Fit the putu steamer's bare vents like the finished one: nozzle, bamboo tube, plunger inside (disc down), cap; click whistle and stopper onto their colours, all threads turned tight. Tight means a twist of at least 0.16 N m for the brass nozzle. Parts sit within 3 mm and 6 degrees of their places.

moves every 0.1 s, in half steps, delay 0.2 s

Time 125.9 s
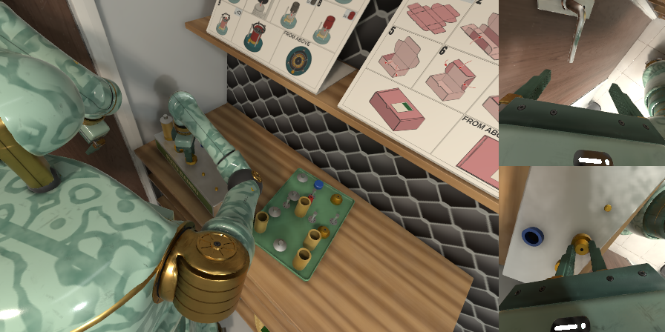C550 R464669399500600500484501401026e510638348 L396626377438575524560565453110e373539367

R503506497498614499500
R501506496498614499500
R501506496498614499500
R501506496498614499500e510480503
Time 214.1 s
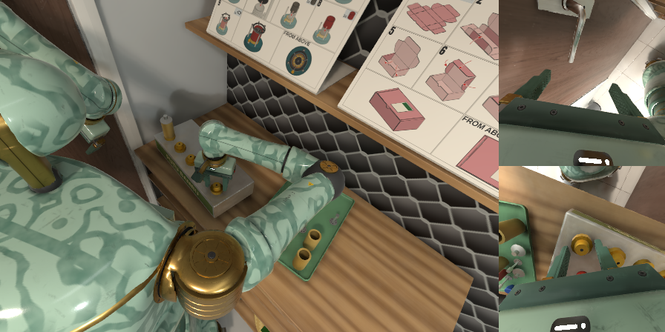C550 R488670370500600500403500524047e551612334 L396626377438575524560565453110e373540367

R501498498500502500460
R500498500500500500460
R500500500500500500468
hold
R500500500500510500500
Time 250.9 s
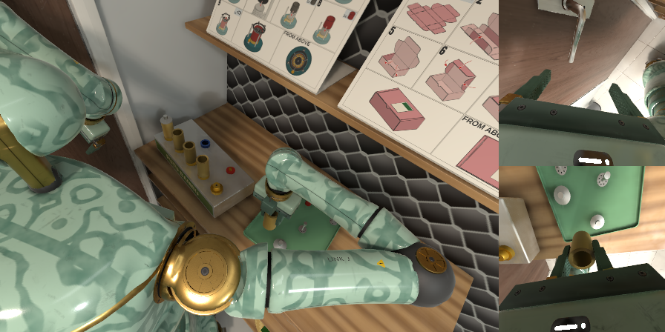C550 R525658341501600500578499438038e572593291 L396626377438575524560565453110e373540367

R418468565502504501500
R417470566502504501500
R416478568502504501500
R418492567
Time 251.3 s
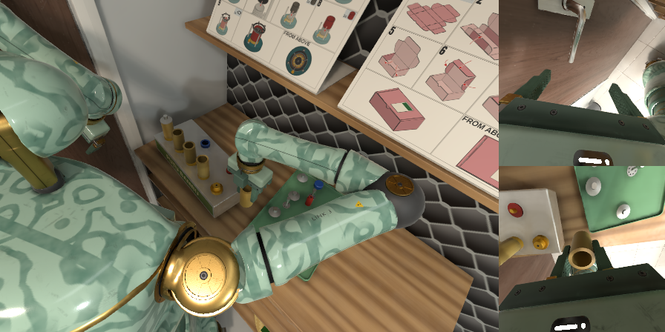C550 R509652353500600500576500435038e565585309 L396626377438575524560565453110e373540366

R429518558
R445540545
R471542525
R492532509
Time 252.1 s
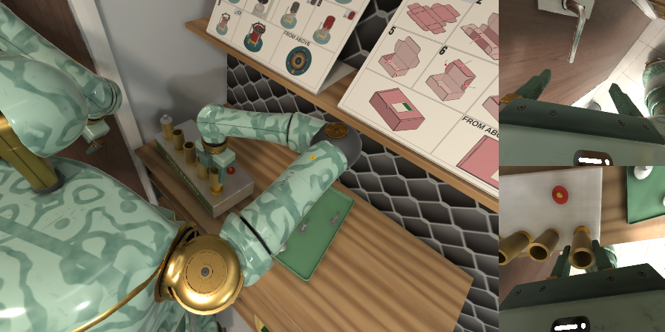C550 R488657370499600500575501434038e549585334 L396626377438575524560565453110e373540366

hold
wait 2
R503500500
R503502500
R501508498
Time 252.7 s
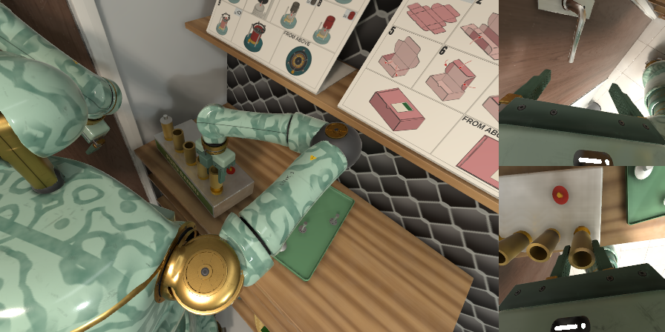C550 R488657370499600500575501434038e549585334 L396626377438575524560565453110e372540366

R500514500
R500518500e499520504
R500520500
R500518497
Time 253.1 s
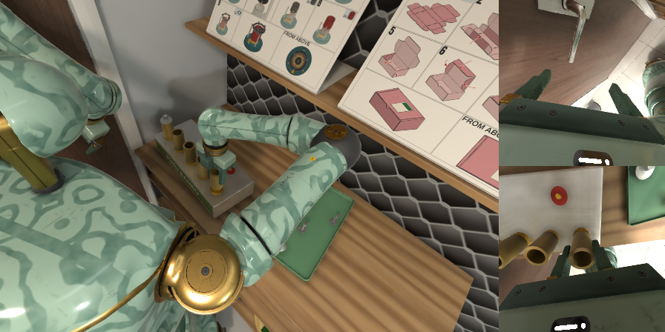C550 R489660370500600500575500434038e549586334 L396626377438575524560565453110e372540366

R500514497
R500504500
hold
hold
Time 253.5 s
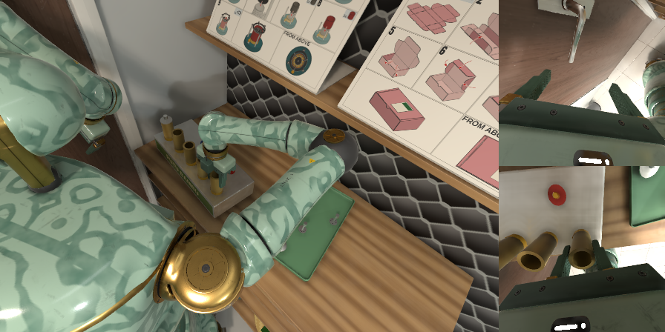C550 R489663370499600500575501434038e549590335 L396626377438575524560565453110e373539367

R500500500500500500516
hold
hold
hold
R500488500
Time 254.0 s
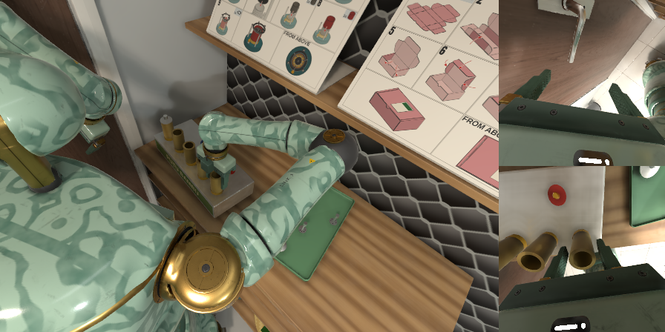C550 R489663370499600500575501434054e549590335 L396626377438575524560565453110e373539367

R500466500
R505442504
R514422511
R538430513500502500500
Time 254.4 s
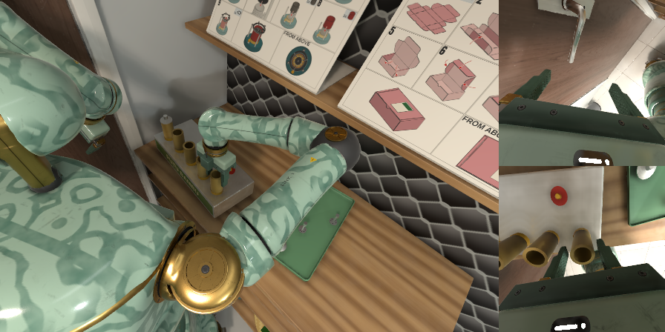C550 R489656370499600500575501434054e550585334 L396626377438575524560565453110e373539367

R572462510500504500500
R594500500498506499474
R594528487498508499500
R589542477500510500500
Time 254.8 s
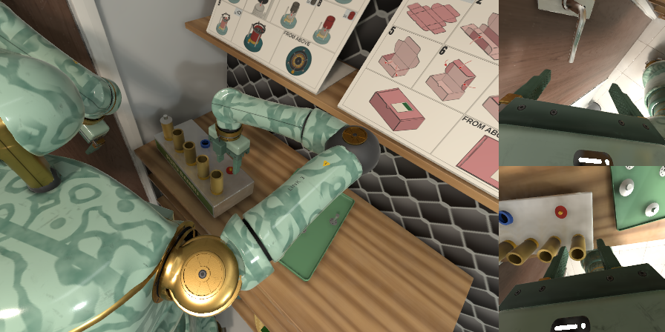C550 R500647372499600501574501433049e554581327 L396626377438575524560565453110e373539367

R587548473501510498500
R588550474500510497500
R589548480498510499500
R593542488500508500500
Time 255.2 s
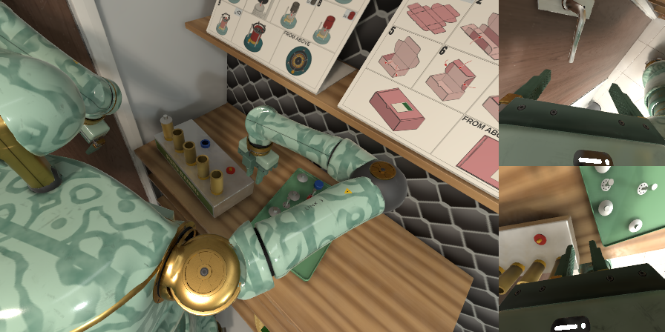C550 R520656368499600500569501428028e564588314 L396626377438575524560565453110e373539367

R597532499500506500500
R590530507
R575534513
R551536511
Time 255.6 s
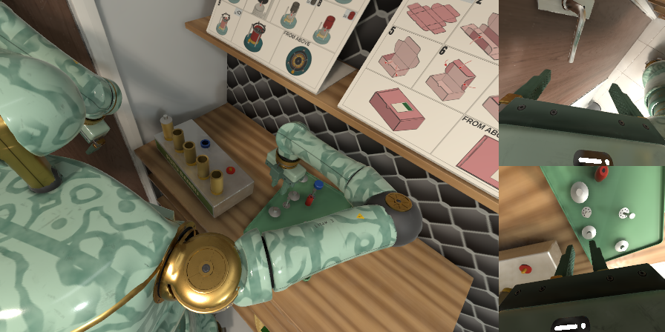C550 R540665366499600500565501424028e569595303 L396626377438575524560565453110e373539367

R522530505
R504518501
R497506500
hold
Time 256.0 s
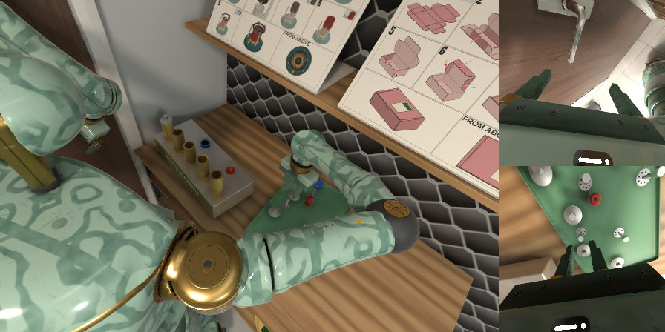C550 R549672368499600500565500424028e570600301 L396626377438575524560565453110e373539367

hold
hold
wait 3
R502514501
R500530503
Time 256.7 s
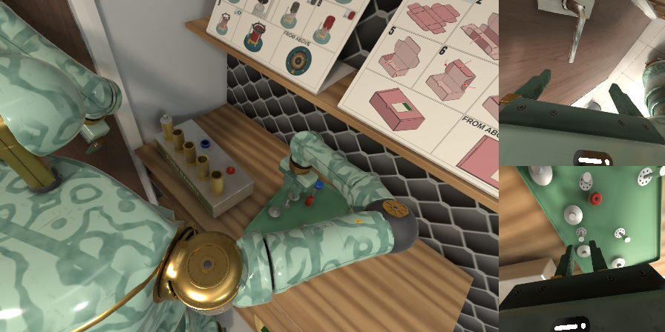C550 R549672368500600500565500424028e570600301 L396626377438575524560565453110e373539367

R499538502
R500534500
R501524498
R498516499
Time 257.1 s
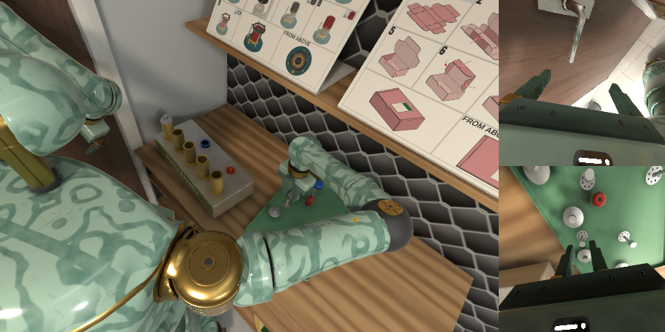C550 R549679369500600500565500424028e569602303 L396626377438575524560565453110e373539367

hold
hold
hold
R501498498500500500472
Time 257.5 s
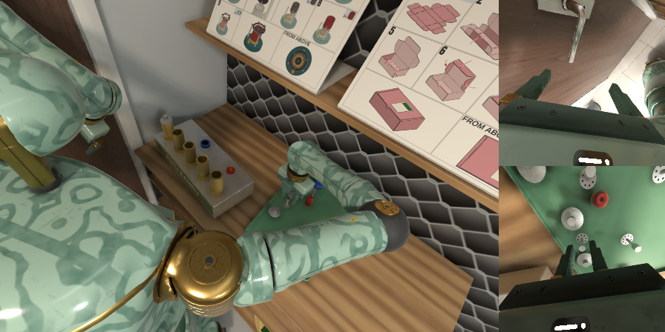C550 R549682369500600500565500424028e569604303 L396626377438575524560565453110e373539367

hold
hold
hold
R497486500
R494464501
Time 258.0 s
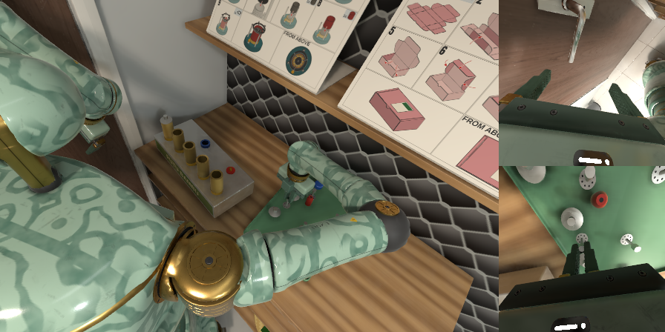C550 R549682369500600500565500424010e569604303 L396626377438575524560565453110e373539367

R476444507
R446436515
R420438525
R408446530
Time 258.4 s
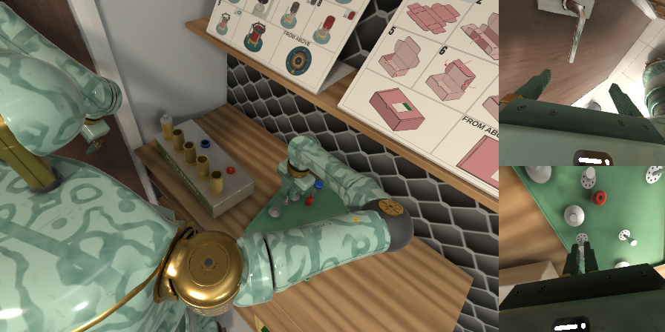C550 R547675369500600500565500424010e569601303 L396626377438575524560565453110e373539367

R405454533
R404456538
R406458539
R407456540
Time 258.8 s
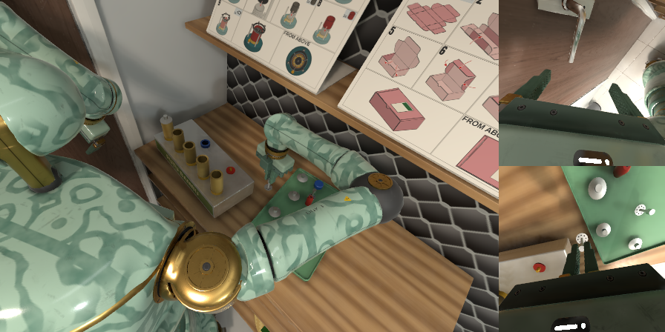C550 R528663375500600500565500424010e565594315 L396626377438575524560565453110e373539367

R408456543
R409456544
R409454547503502500500
R409454547
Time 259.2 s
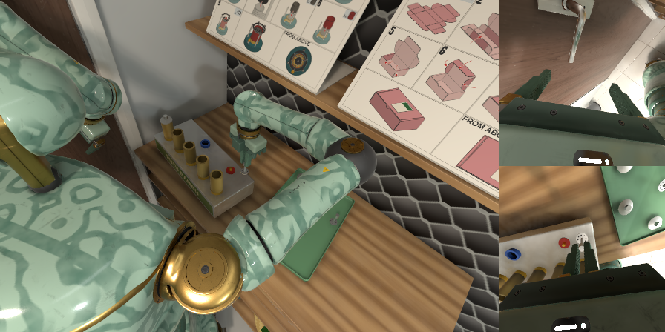C550 R508654384500600499565500424010e554587330 L396626377438575524560565453110e373539367

R409454547
R412456547
R409456547
R408460549
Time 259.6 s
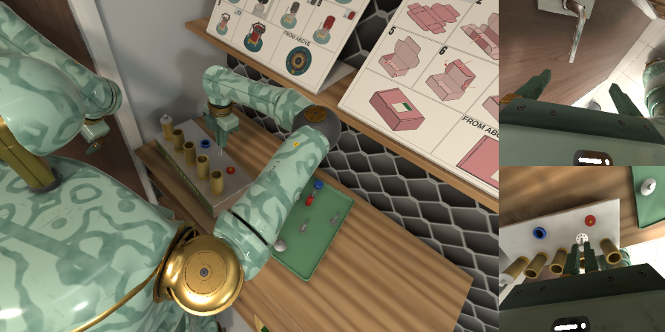C550 R488644394500600500564500423010e537581342 L396626377438575524560565453110e373539367

R405466549
R402474549
R412496544
R425526537
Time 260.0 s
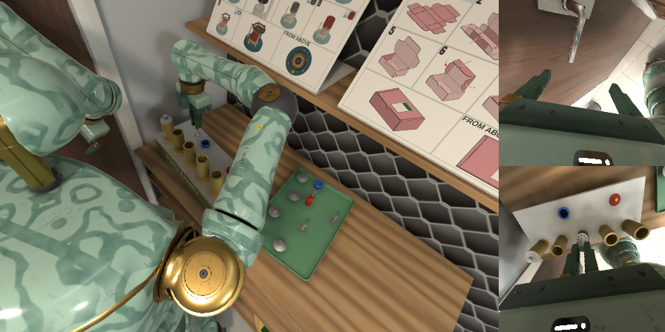C550 R468636405500600500564500423010e517577352 L396626377438575524560565453110e373539367

R450540526e441544518
R477538512e478540511
R497526503e499524507
R503510500e503508503
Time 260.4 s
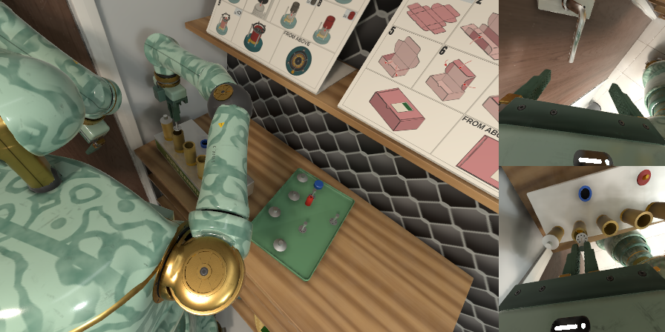C550 R452639413500600499564500423010e497583357 L396626377438575524560565453110e373539367

Re502502501
hold
hold
hold
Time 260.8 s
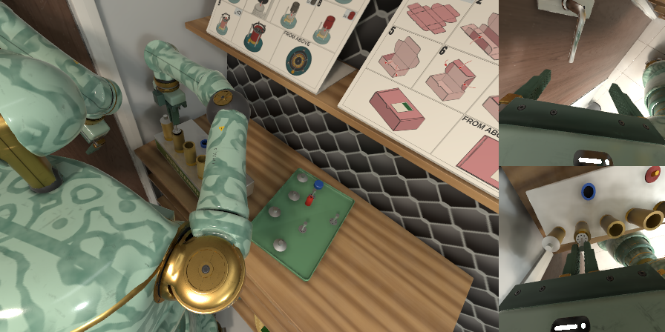C550 R451642414500600500564500423010e497587357 L396626377438575524560565453110e373540367

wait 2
R501500498
R504502498
R504508498
R501516498
R498526499
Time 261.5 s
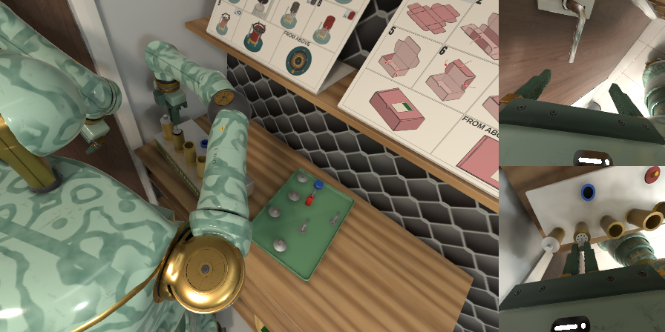C550 R452643413500600500564500423010e498587357 L396626377438575524560565453110e373540367

R498532499
R501532498
R500530497
R500522497
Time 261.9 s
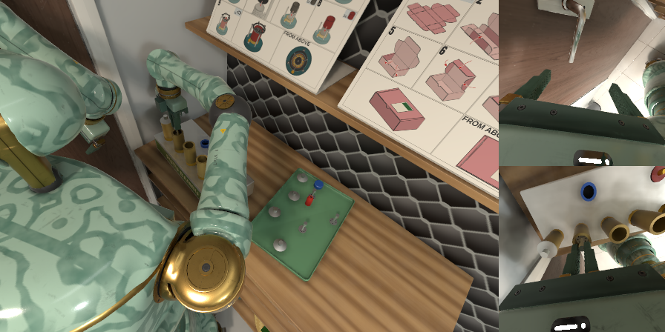C550 R452650413500600500564500423010e499590358 L396626377438575524560565453110e373540367

R498514499
hold
hold
hold
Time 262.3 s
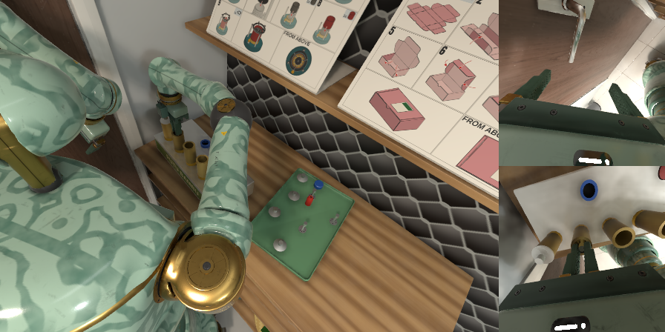C550 R452653413500600500564500423010e499592358 L396626377438575524560565453110e373540367

R501498498500498500512
hold
R500500500500500500500
hold
R504488498
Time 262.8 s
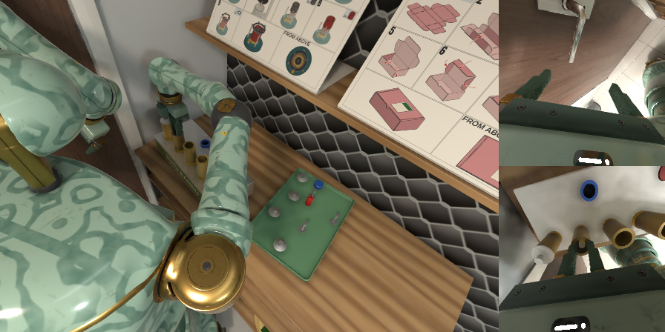C550 R452653413500600500565500424022e499593358 L396626377438575524560565453110e373540367

R509466495
R533458486
R564468473
R589488465500498500506
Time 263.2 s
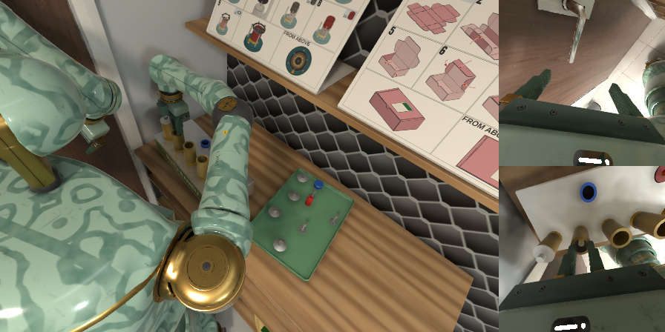C550 R453650413500600500565500424022e500591358 L396626377438575524560565453110e373540367

R599510462500496500500
R597530461497496500500
R594540461497496500500
R591542461498494499500
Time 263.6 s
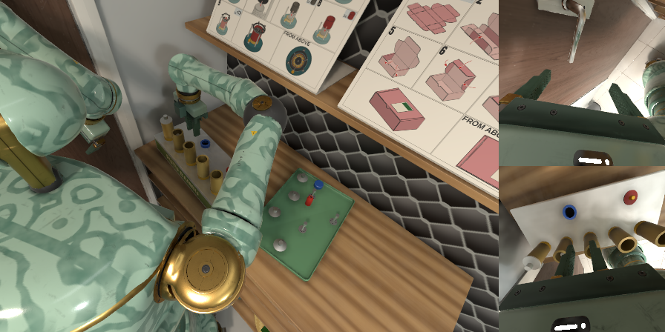C550 R470647407500600501566501425028e519587353 L396626377438575524560565453110e373540367

R593544463
R593544463500496500500
R593542466500496500500
R595540467498496499500
